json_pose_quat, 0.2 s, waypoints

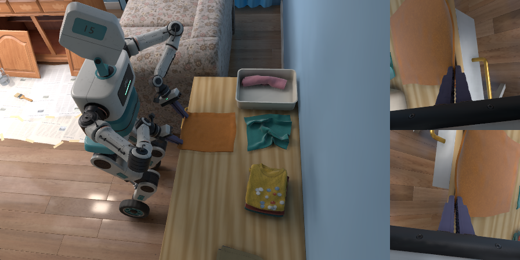R 371 -86 15, 54 23 -81, 83 0 55, 5. L 372 91 16, 54 -22 -81, -83 0 -55, 4. Base. Camera 768 -1082 1493, -18 58 -79, 98 14 -11
{"right": {"position": [0.371, -0.086, 0.015], "rotation": [0.125, 0.650, 0.696, 0.279], "gripper": 0.005}, "left": {"position": [0.372, 0.091, 0.016], "rotation": [0.128, -0.651, 0.694, -0.278], "gripper": 0.004}, "base": [0.000, 0.000, 0.000]}

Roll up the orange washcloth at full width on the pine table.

{"right": {"position": [0.370, -0.086, 0.014], "rotation": [0.123, 0.650, 0.696, 0.278]}, "left": {"position": [0.371, 0.091, 0.014], "rotation": [0.128, -0.652, 0.695, -0.275], "gripper": 0.005}}
